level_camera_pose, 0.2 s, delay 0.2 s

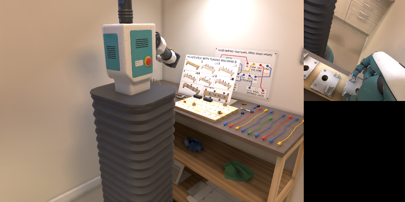R -79 425 1561, 14 98 -16, -76 0 -65, 26, tips 15 18 125, 15 74 126, 6 45 63, -10 43 56, -22 41 51. Base. Camera 510, -1 35 94, 100 2 0
R480606640514598484424500435026t500500500i500500500m500500500r500500500l500500500 B500500500

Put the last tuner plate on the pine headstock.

R480609640515597481423499436011t501512498i501488498r499500500l500500501
